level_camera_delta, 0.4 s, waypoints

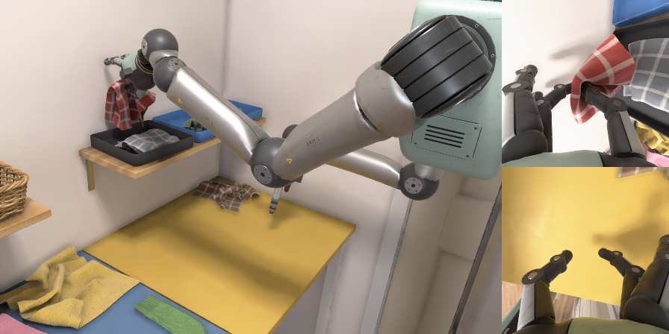R 126 646 1178, -16 99 3, 21 0 98, 40, tips 0 -30 145, 23 103 129, 0 28 146, -23 102 129. L -293 283 1087, -48 57 67, 48 81 -34, 0, tips 0 -1 143, 23 -78 145, 0 -18 144, -23 -78 145. Base. Camera 1549, 3 41 91, 100 -8 0

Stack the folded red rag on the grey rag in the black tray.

R500500500500500500499t500499500i500500500m500500500r500500500 L549559464485494487500t500483489i500500500m500527488r500499500 B500500500
